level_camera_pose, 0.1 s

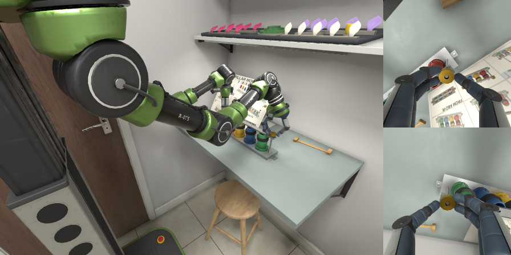R 341 488 716, -1 100 1, -79 -1 61, 25, tips 0 -22 144, 12 20 146, -12 21 146. L 163 488 996, 0 100 -2, 17 2 99, 25, tips 0 22 144, 12 -21 146, -12 -20 146. Base. Camera 1484, -4 52 85, 100 8 0
R585622429499600501421499561025t500500500i500500500m500500500 L541622499500600498517502599025t500500500i500500500m500500500 B500500500

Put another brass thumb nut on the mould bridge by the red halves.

R585622429500600500400500496023t500501500i500498499 L541622499500600500450500586022t500499500i500501500m500504499
